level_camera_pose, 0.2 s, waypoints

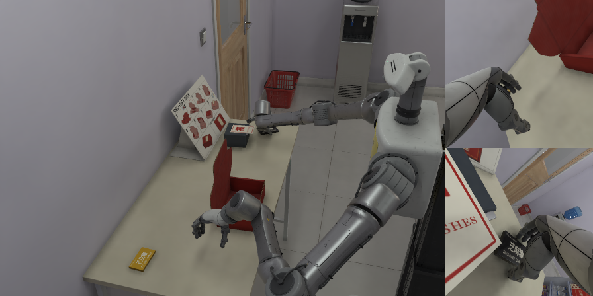R 188 1197 1988, 32 94 10, -10 -7 99, 73, tips 11 6 133, 25 95 136, 6 95 135, -11 95 131. L -85 1082 1079, -15 99 -7, 83 9 -55, 76, tips 11 -5 134, 25 -97 136, 6 -97 135, -11 -97 131. Base. Camera 2064, -3 55 83, 100 5 0
R547799747532594510490493599073t500500500i500500500m500500500r500500500 L479770520485599493583509445076t500500500i500500500m500500500r500500500 B500500500

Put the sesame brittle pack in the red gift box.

R547801747532594511489493599055t502511501i500490500m500490500r500490500 L479770520485599493583509446077 B501501500
